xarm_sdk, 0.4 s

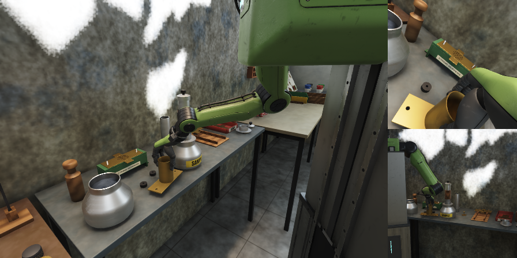R 346 -351 87, -1 -1 -100, 88 -48 0, 49, tips 16 14 124, 21 78 125, 4 79 126, -12 72 122. Base. Camera 179 321 480, 7 -94 -34, -100 -7 -2
arm.set_servo_cartesian([345.5, -351.5, 86.6, -179.9, 0.5, 61.1])
arm.set_gripper_position(437)
arm.move_thumb(15.6, 14.4, 124.4)
arm.move_index(21.4, 78.4, 125.4)
arm.move_middle(3.9, 78.9, 125.6)
arm.move_ring(-12.4, 71.9, 122.0)
base.move(0.0, 0.0, 0.0)

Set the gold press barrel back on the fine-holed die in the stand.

arm.set_servo_cartesian([344.9, -350.6, 95.1, -179.9, 0.6, 61.0])
arm.set_gripper_position(304)
arm.move_thumb(18.2, 49.7, 114.5)
arm.move_index(20.3, 55.6, 120.4)
arm.move_middle(4.3, 64.9, 122.0)
arm.move_ring(-12.4, 71.5, 121.9)
